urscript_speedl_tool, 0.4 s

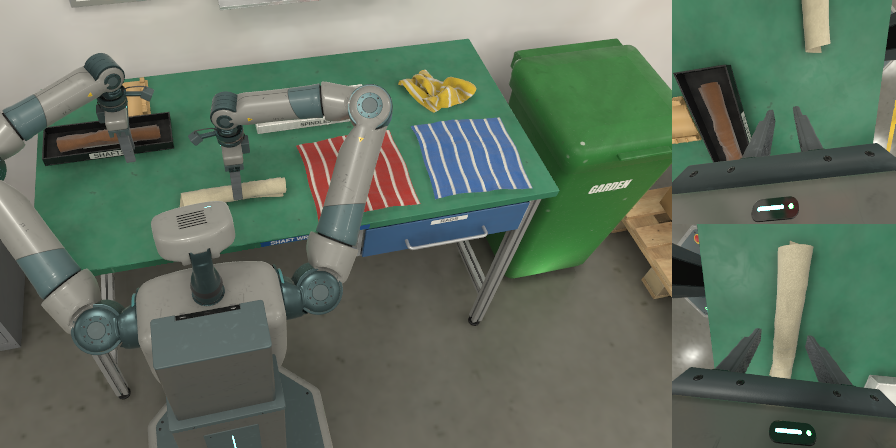R -208 1275 1095, 1 100 0, -21 0 98, 81. L -481 1204 1129, 1 100 0, 24 0 -97, 34. Base. Camera 2195, 4 80 60, 100 -5 0

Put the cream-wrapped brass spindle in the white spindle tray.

speedl(in_tool([0.000, 0.002, 0.018, 0.00, 0.00, 0.00]), a=5) # right
rq_move(95) # right
speedl(in_tool([0.000, 0.000, 0.000, 0.00, 0.00, 0.00]), a=5) # left
rq_move(188) # left
set_base([0.000, 0.000, 0.000])
